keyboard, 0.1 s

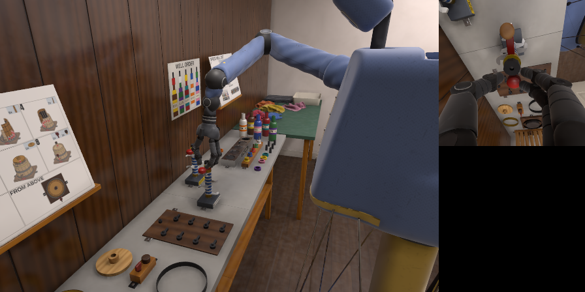R -72 517 1132, -13 98 -16, 80 0 -60, 32, tips 0 -28 177, 15 27 178, -15 26 178. Base. Camera 736, 0 36 93, 100 1 0

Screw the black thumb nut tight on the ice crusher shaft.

> d4 r1 w5 q5
